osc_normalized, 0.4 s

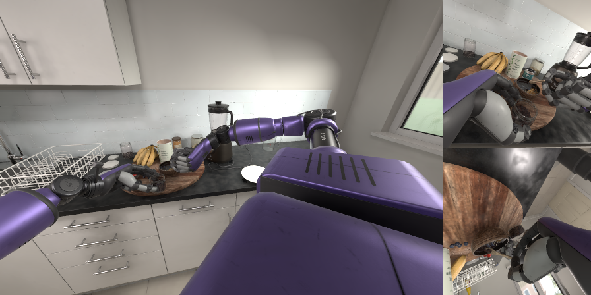R 758 -540 160, 89 45 -3, -36 68 -64, 0, tips 32 71 195, 33 93 198, 12 79 110, -17 75 98, -39 74 89. L 760 -417 71, -48 -68 -56, -82 58 0, 74, tips 27 -30 218, 42 -132 219, 12 -129 219, -17 -75 98, -39 -74 89. Camera 109 -77 569, 50 -76 -41, -83 -55 1

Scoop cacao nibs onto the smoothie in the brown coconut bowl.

[0.066, 0.075, 0.102, 0.450, 0.059, -0.174, 1.00, -0.001, 0.010, -0.004, 0.002, -0.007, -0.003, 0.000, 0.000, 0.000, 0.000, 0.000, 0.000, 0.000, 0.000, 0.000, 0.000, 0.000, 0.000, 0.000, 0.000, 0.000, 0.29, 0.000, 0.000, 0.000, 0.000, 0.000, 0.000, 0.000, 0.000, 0.000, 0.000, 0.000, 0.000, 0.000, 0.000, 0.000]
